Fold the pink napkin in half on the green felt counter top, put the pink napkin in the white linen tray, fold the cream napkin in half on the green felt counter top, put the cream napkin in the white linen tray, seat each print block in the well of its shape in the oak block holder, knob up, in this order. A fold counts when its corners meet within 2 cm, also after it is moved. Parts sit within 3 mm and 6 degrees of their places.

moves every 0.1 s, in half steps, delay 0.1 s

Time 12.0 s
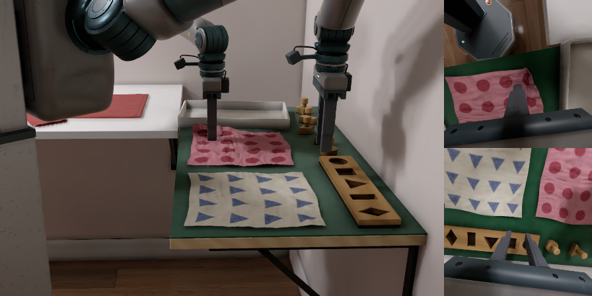C519 R559599534500600502497498600038e548484462 L494615595501600500498501600000e445532663

L457498548
L457500548
L458498546
L460494544
L464486540
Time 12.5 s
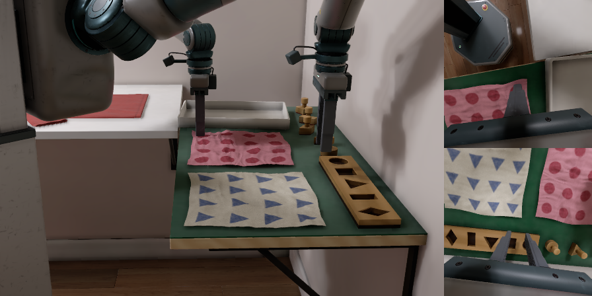C519 R559599534500600502497498600038e548484462 L486615604500600499498501600000e435531671

L474470529
L485454513
L496444504
L498444500
L498460500
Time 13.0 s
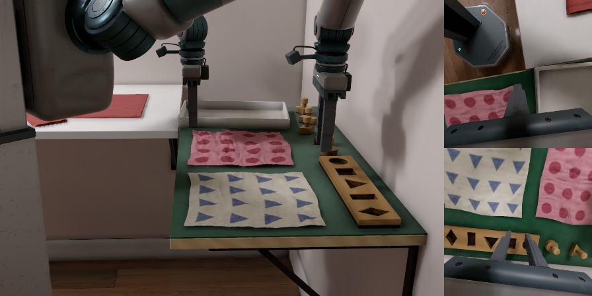C519 R559599534500600502497498600038e548484462 L481609610501600500498500600000e429526675

hold
hold
hold
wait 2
R498496498 L496498500
R500494496500502498500
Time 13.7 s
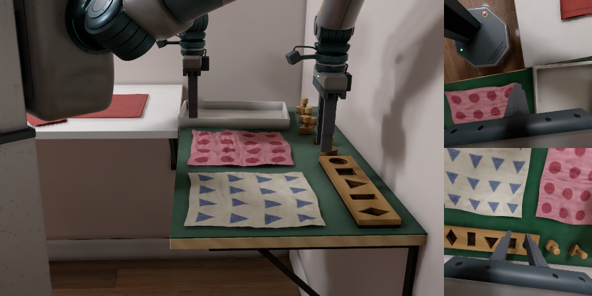C519 R559599534500600502497498600038e548484462 L481604610500600500498500600000e429523675

R500494492
R503492490500504498500
R505490486500504498500
R507488482500506498500
R507486478500506498500e491494485
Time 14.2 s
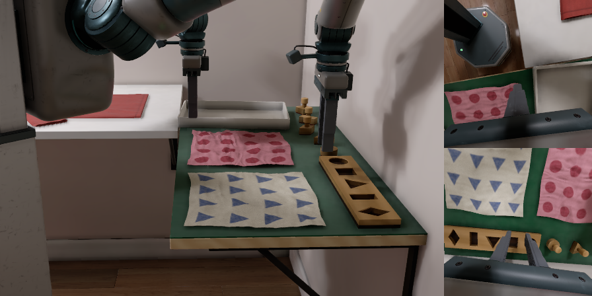C519 R560598532501600502499498600038e548484460 L481604610500600500498500600000e429523676

R507486476500508498500
R507484472500508498500
R508484470500510498500
R508482466500510498500e485496473
R508482464500512498500
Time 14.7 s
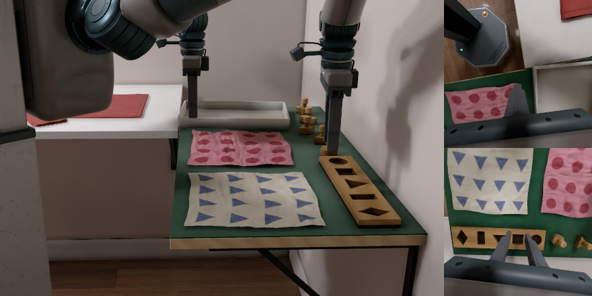C519 R562595527502600502505498600038e545483454 L481604610500600500498500600000e429523676

R506482464500512498500
R504482462500512498500
R504484462500512500500e482504463
R502484460500512500500e480504463
R502486460502514500500e478506461
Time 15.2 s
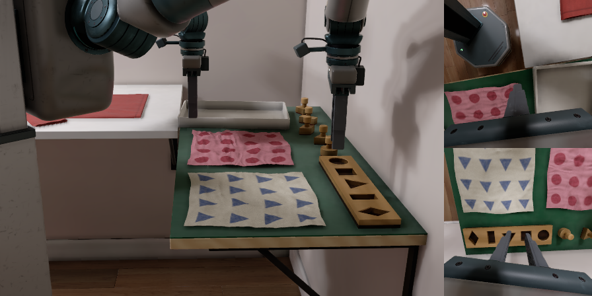C519 R564592520503600503513497599038e541484446 L481604610500600500498500600000e429523676

R498488460502514500500
R496490462502514500500 L498498500
R494492464504514502500
R492494466504514502500e480528457
R488496469504512504500e480532455
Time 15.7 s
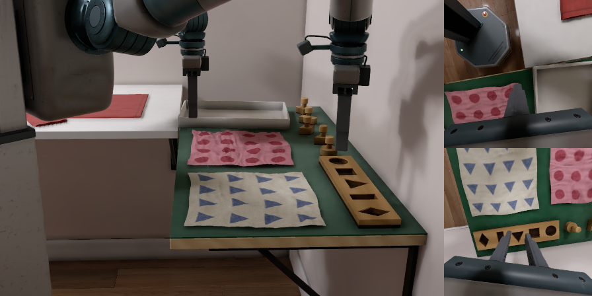C519 R564590511503600505523495597038e535486436 L481604610500600500498500600000e429523676

R485498471504512504500e482536457
R483500477506512504500e482538459
R481502481506510506500e484542461
R479506487506510506500e488546465
R476508491506508506500e490552467
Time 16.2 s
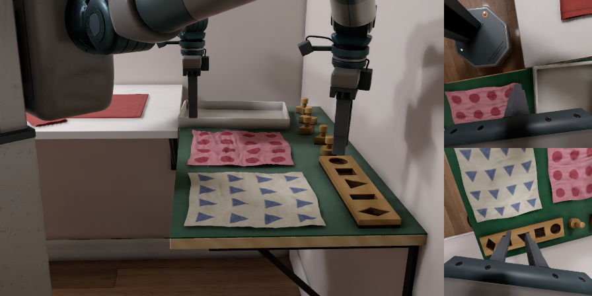C519 R562590506500600509532492594038e531493426 L481604610500600500498500600000e429523676

R474508497508508506500e491556472
R474508501508506508500e493558474
R472510507508504508500e497562478
R471510513508502508500e503564486
R471510519508500508500e507568490
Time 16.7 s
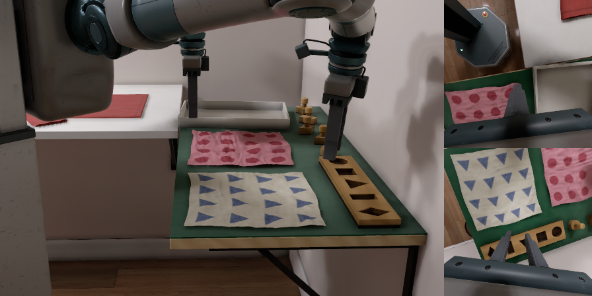C519 R557592505496599514538489592038e528503420 L481604610500600500498500600000e429523676

R471508524506498508500e512566497
R470508528506498508500e514564501
R468506532506496506500e516564505
R470504534506496506500e516556507
R470502536506494506500e519552511
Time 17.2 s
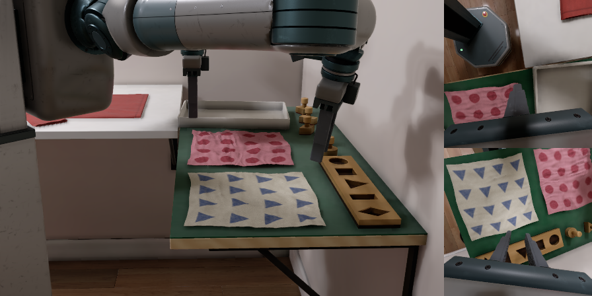C519 R552595510489598519538486592038e529515418 L481604610500600500498500600000e429523676

R472502539506492506500e525548519
R472498543504490504500e527548523
R474496543504490504500
R474494543502488502500
R474492541502488502500e532536534
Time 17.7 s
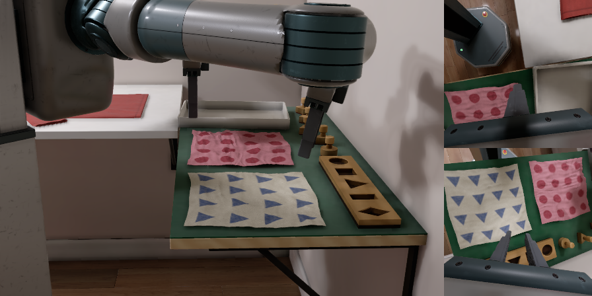C519 R546595518485596521533485593038e534525422 L481604610500600500498500600000e429523676

R476488541500486500500
R478486539500488500500e534522538
R480486539498486498500
R480482537498486498500
R482480535498486496500e534496544
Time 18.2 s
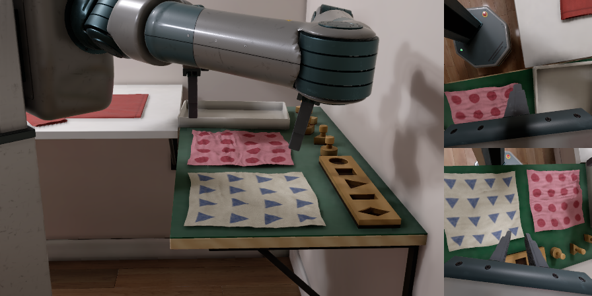C519 R542594526482596520525485596038e540531429 L481604610500600500498500600000e429523676

R482480531496486496500e532488542
R486480529496488494500e530480540
R487478527496488494500e530480546
R491478524494488492500e528484544
R491478520494488492500e526484541
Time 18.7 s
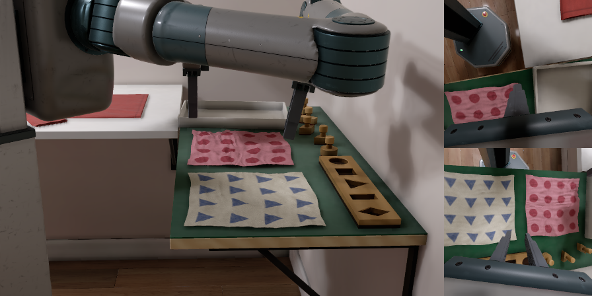C519 R539590533483597516515486598038e546530438 L481604610500600500498500600000e429523676

R493478518494488492500e524482539
R495476516494490492500e522482535
R495476514494490492500e518478535 Le500498500
R497478512494492492500e516476533 Le500498500
R497478510494492492500e514476531
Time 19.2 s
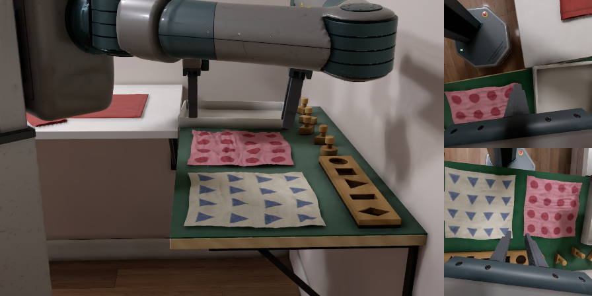C519 R538586537488599511506490599038e550526445 L481604610500600500498500600000e429523676

R500480508494492492500e513472529
R500480506494492492500e512478531
R500480506494494492500e511476527
R500480504494496492500e509476522
R500482504494496492500e509480520
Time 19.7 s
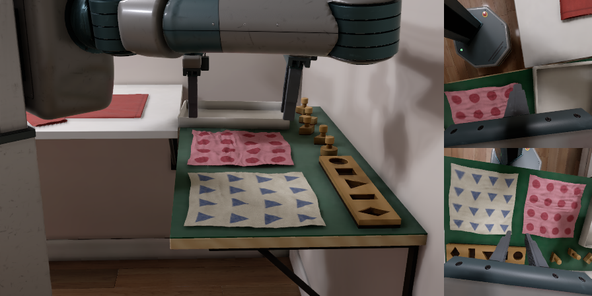C519 R538582539493600507500493600038e553521450 L481603610500600500498500600000e429522675

R502482502496496492500e505478518
R500486502496496494500
R500488500496498494500
R500488502496498496500
R500490502
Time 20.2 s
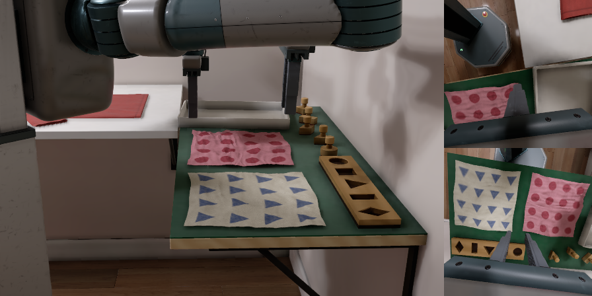C519 R539579539498600503497496600038e554517454 L481604610500600500498500600000e429523675

R500492500498498498500e502488508
hold
hold
hold
hold
